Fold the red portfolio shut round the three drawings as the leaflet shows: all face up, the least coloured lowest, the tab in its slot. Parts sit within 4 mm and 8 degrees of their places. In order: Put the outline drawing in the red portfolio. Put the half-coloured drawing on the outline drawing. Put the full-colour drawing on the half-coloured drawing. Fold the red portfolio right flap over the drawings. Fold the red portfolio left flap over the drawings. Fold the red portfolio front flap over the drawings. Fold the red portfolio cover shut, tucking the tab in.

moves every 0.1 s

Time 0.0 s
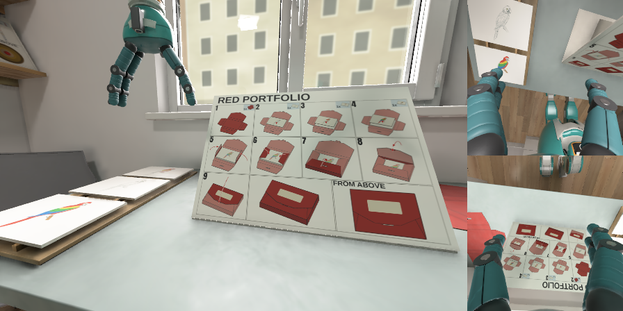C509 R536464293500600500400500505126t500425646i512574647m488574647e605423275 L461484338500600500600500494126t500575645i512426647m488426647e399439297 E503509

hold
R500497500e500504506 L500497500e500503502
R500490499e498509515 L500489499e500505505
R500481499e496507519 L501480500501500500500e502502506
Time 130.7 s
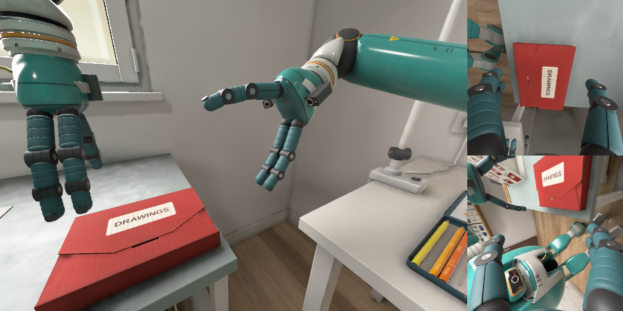C520 R505518309429557459553582523126t500425646i512574647m488575646e599504285 L447527306502600497452504588126t500575645i512426647m488426647e380454276 E500520

done
